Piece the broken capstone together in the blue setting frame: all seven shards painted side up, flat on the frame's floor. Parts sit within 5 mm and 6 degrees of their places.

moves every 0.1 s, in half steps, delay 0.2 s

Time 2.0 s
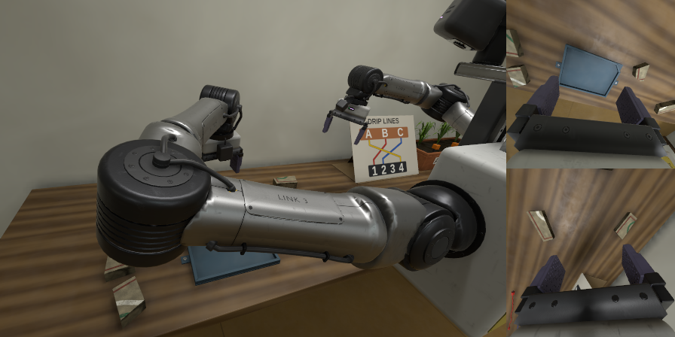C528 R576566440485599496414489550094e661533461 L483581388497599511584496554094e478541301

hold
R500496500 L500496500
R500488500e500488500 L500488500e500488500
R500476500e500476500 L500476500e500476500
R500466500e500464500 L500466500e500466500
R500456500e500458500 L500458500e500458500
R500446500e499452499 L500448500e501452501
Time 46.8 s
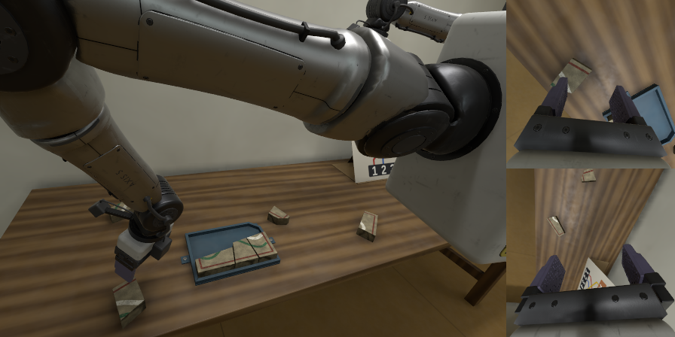C528 R573521439484599499424489564094e661488444 L449613340476596511544501590069e458496298

L485518484487538482500
L488518483487536485500
L491518486488530486500
L494514489490522490500
L497510494494512495500
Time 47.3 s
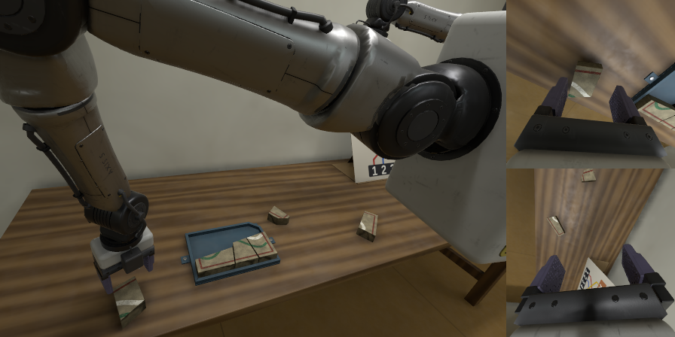C528 R574521439485599499424489564094e661488444 L446618335496600504574500568069e455494312

hold
L501502499500502500500
hold
hold
hold
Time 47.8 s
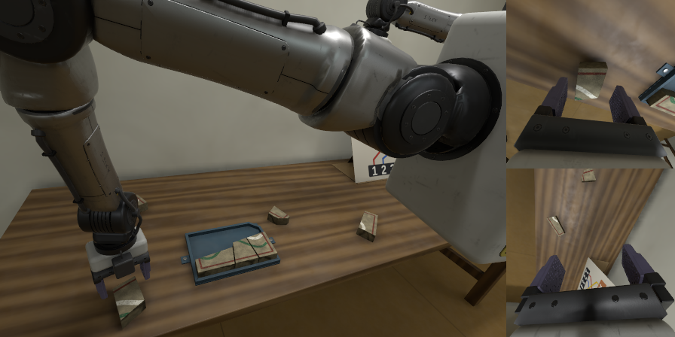C528 R574521439485599499424489564094e661488444 L445620334500600500579500561069e455496312

L499506499
L497512500
L500520500
L500528500
L499530499
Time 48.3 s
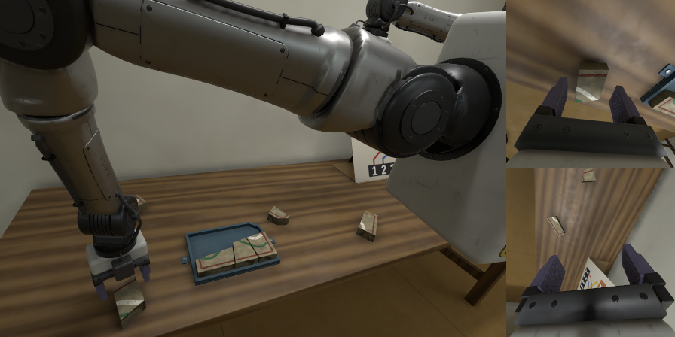C528 R574521439485599499424489564094e661488444 L445623334500600500579500562069e454498312

L499528499
L500522500
L501516501
L499508501
hold
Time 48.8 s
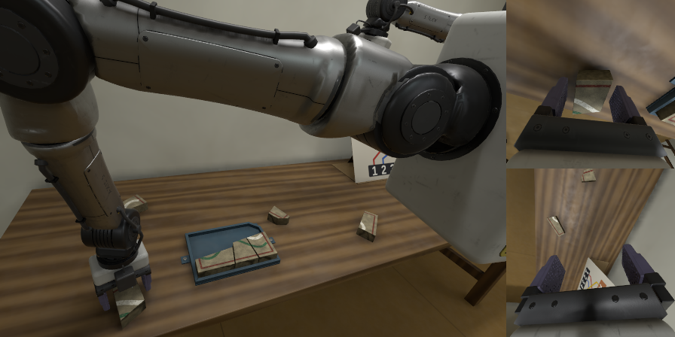C528 R574521439485599499424489564094e661488444 L445630334500600500579500562069e453505311

hold
hold
hold
L500500500499500499460
L500500500499500499460
L500500500500500500460
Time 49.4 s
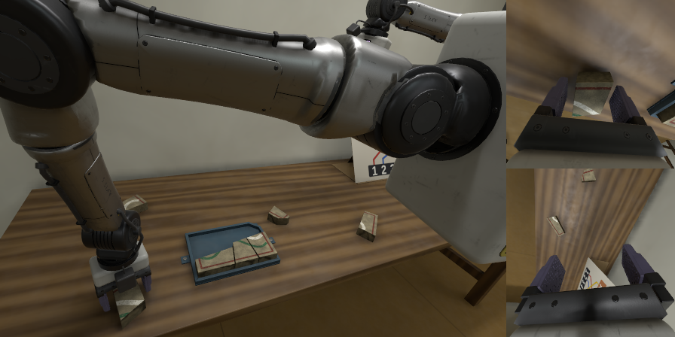C528 R574521439485599499424489564094e661488444 L445630334500600500579500562069e453505311

hold
L501500499500500500460
L500500500500500500460
L500500500500500500460
L500500500500500500490
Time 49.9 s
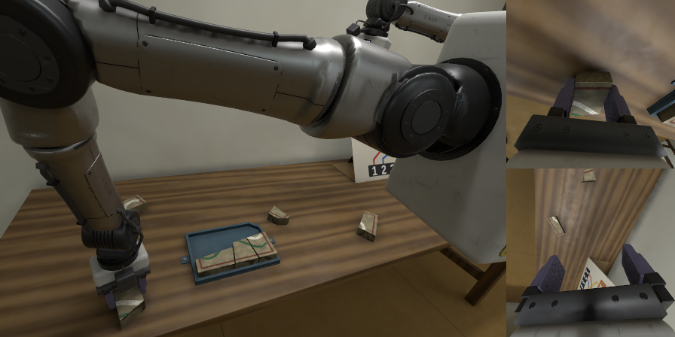C528 R574521439485599499424489564094e661488444 L445630334500600500579500562048e453505311

L500496500500500500490
L503486503500502500490
L512472514500504500500
L525458529500506500500
L544452547500510500500
L563456564500514500500
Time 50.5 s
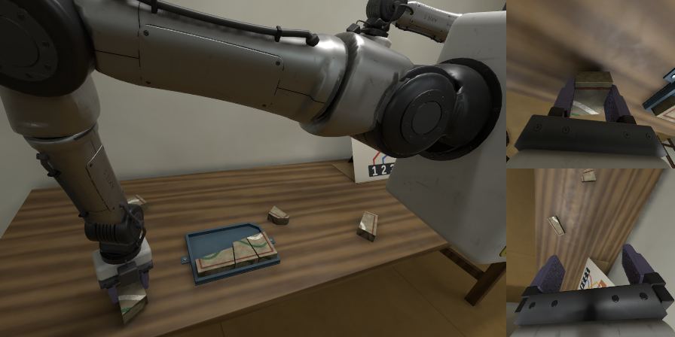C528 R574521439485599499424489564094e661488444 L448624337500600500581500559048e454501312

L573468577500516500500
L578480581500518500500
L579490582500520500500
L581498583501518499500
L579502582501518499500
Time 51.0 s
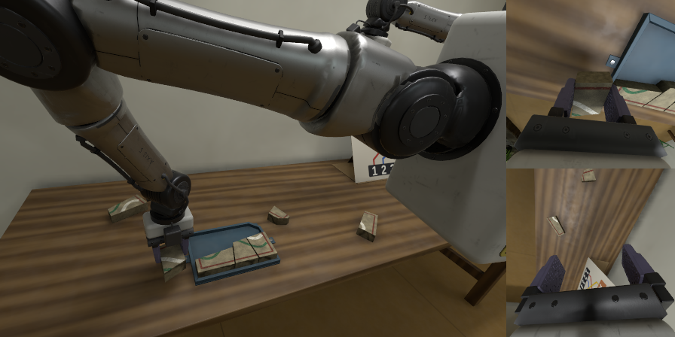C528 R574521439485599499424489564094e661488444 L467617358499600500589501545048e453504312

L581502583500518500500
L579504582500518500500
L579506582500518500500
L572508575500518500500
L560508564500514500500
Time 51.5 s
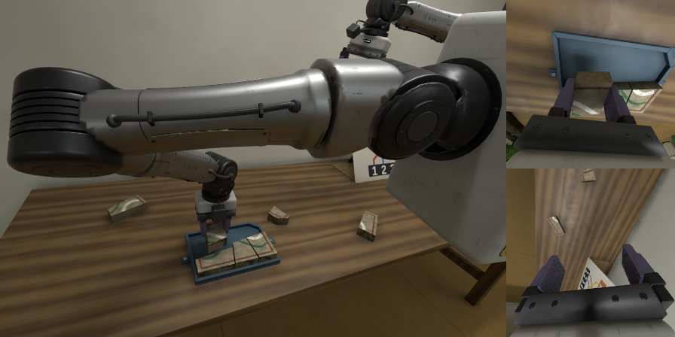C528 R574521439485599499424489564094e661488444 L489618380500600500596500529048e454536316

L543508545500510500500
L525506523
L510504510501502499500
hold
hold
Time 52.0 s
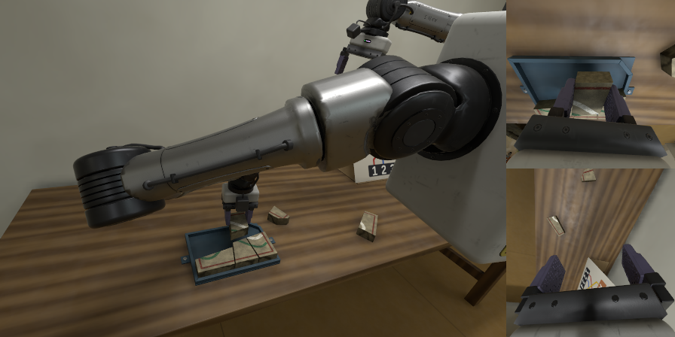C528 R574521439485599499424489564094e661488444 L500620391500600500598500522048e458553323

hold
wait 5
L499502501
L499508501
L500514500
L501518496
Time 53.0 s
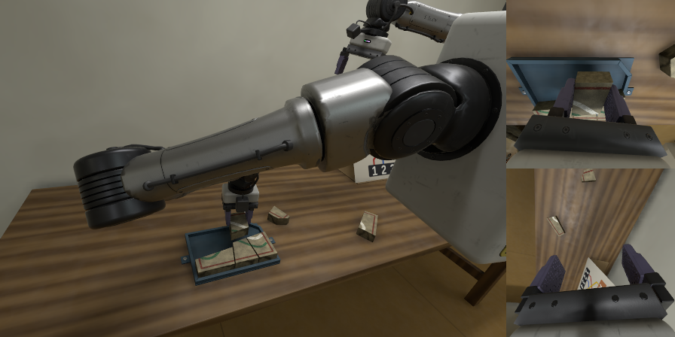C528 R574521439485599499424489564094e661488444 L500621391500600501598500521048e459553323

L503522494
L503522497
L503518503
L503514503
L506512503
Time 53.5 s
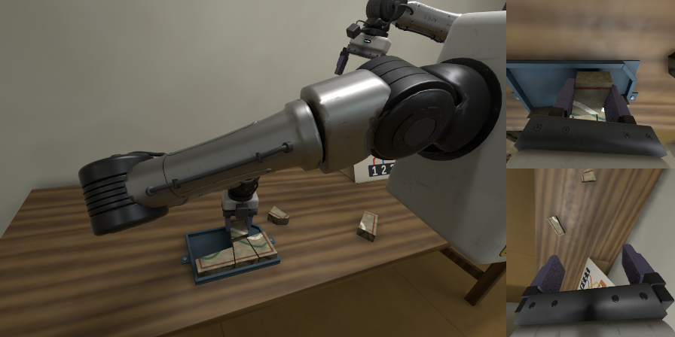C528 R574521439485599499424489564094e661488444 L500626390500600501598500521048e460556323

L504508501
hold
L500500500500500500500
hold
hold
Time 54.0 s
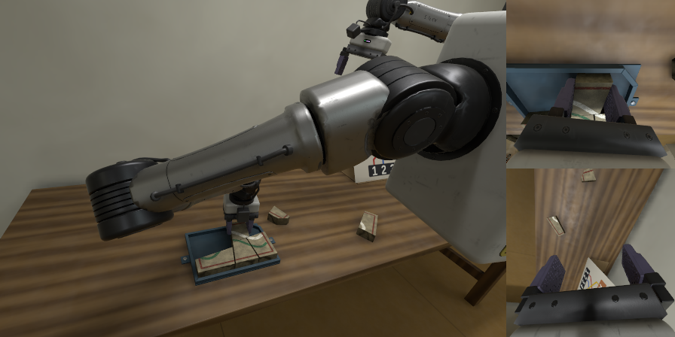C528 R574521439485599499424489564094e661488444 L501629391500600500598500521048e461558324

L500500500500500500515
hold
hold
hold
hold
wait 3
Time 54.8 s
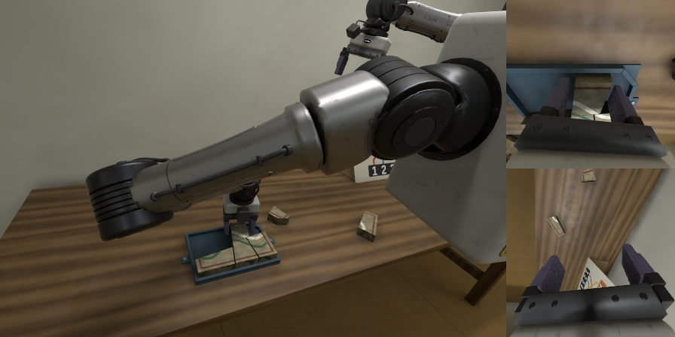C528 R574521439485599499424489564094e661488444 L501629391500600500598500521063e461558324

L500490500
L500478500500504500500
L504466504500514500500
L512458508500526500500
L524456512500546500500
L533460517500564500500
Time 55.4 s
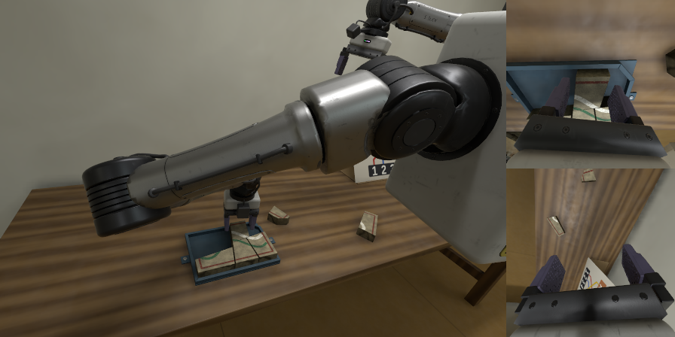C528 R573521439485599499424489564094e661488444 L502623391500600500599500514063e459555325

L538472521500574500500
L538486521499580499500
L539494520499582499500
L540498521500582500500
L540500521500582500500
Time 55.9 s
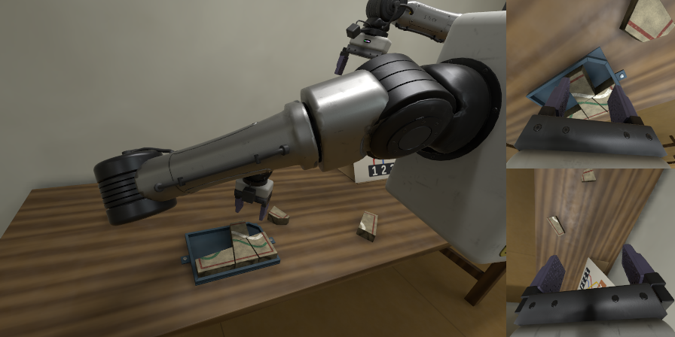C528 R574521439485599499424489564094e661488444 L511615396500600500587499450063e461559334

L539500523500582500500
L538500521500580500500
L539500520500582500500
L540504521500582500500
L539506523500582500500
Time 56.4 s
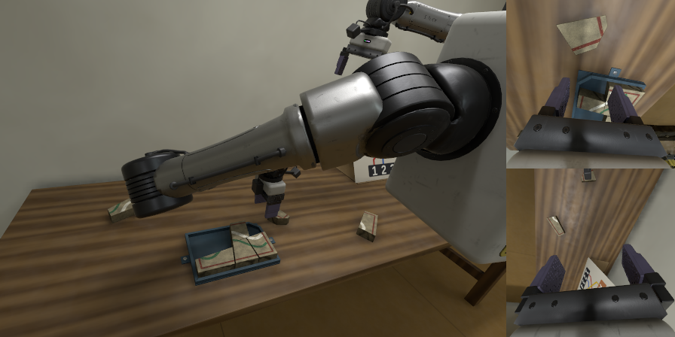C528 R574521439485599499424489564094e661488444 L522615402500600500526500404063e465563345

L538510521500582500500
L536514520500578500500
L533516517500568500500
L527514515500554500500
L517512508500534500500
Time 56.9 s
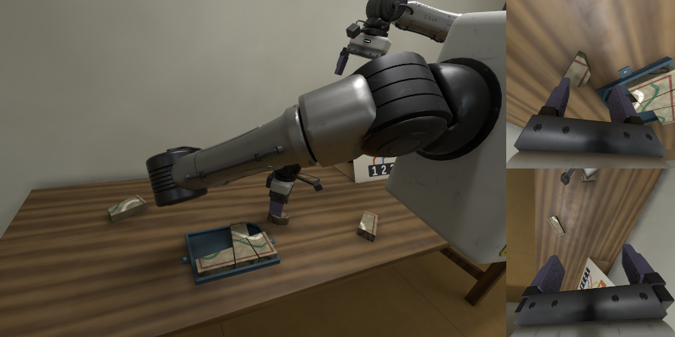C528 R574521439485599499424489564094e661488444 L532618408500600500452500412063e470566357

L507508504499516499500
L501504501499506499500
L500500500
hold
hold
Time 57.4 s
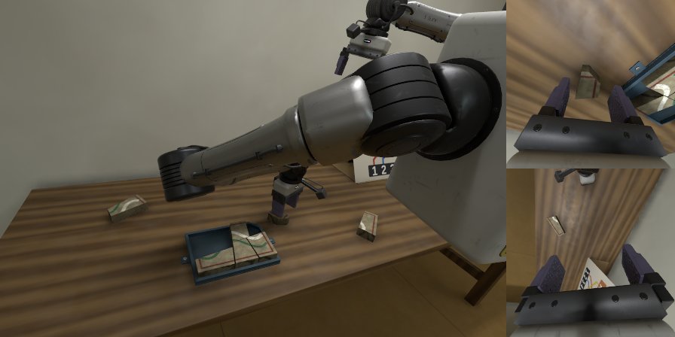C528 R574521439485599499424489564094e661488444 L536620410500600499433499426063e472567359

hold
L500504500
L500512500
L500518503
L500522503
L501526501
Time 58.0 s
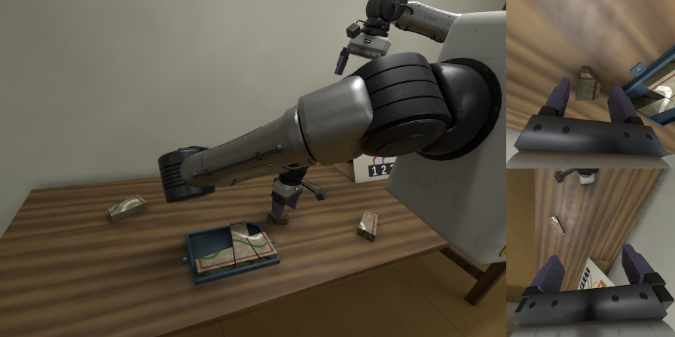C528 R574521439485599499424489564094e661488444 L536622410500600499433499425063e472567359

L500526500503500500500
L500520500
L500512500
L500506500
hold
